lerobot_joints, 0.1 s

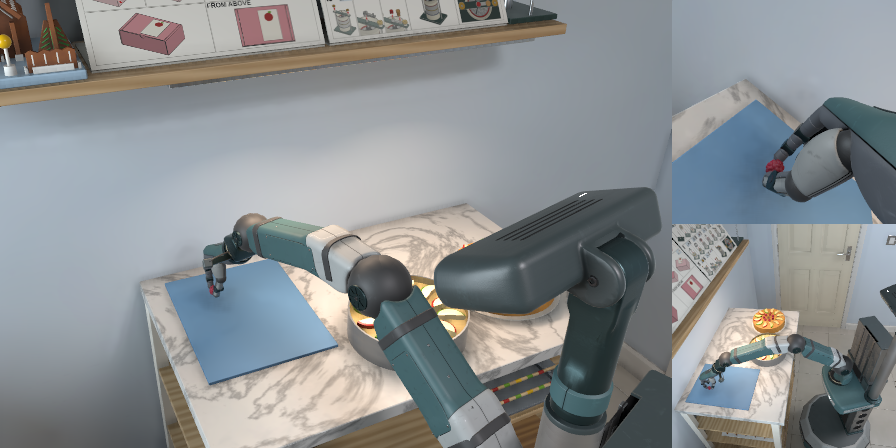R joints 6 46 61 31 12, 815 -60 46, 12 11 -99, 96 -27 9, 6, tips 15 31 124, 15 60 126, 7 44 72. Torso joints 470. Base. Camera -200 635 894, 59 -63 -50, -72 -69 1
{"j1.pos": 6.2, "j2.pos": 45.7, "j3.pos": 60.8, "j4.pos": 30.8, "j5.pos": 12.0, "grip.pos": 7, "thumb_x.pos": 14.8, "thumb_y.pos": 31.0, "thumb_z.pos": 124.4, "index_x.pos": 15.4, "index_y.pos": 60.5, "index_z.pos": 125.7, "middle_x.pos": 6.6, "middle_y.pos": 44.1, "middle_z.pos": 71.9, "t1.pos": 470.4, "forward.pos": 0.0, "left.pos": 0.0, "turn_left.pos": 0.0}

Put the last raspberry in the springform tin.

{"j1.pos": 8.2, "j2.pos": 36.6, "j3.pos": 72.3, "j4.pos": 28.3, "j5.pos": 12.7, "grip.pos": 3, "thumb_x.pos": 14.9, "thumb_y.pos": 33.5, "thumb_z.pos": 123.9, "index_x.pos": 15.8, "index_y.pos": 58.1, "index_z.pos": 125.6, "middle_x.pos": 6.5, "middle_y.pos": 43.9, "middle_z.pos": 72.2, "t1.pos": 470.4, "forward.pos": 0.2, "left.pos": 0.0, "turn_left.pos": 0.0}
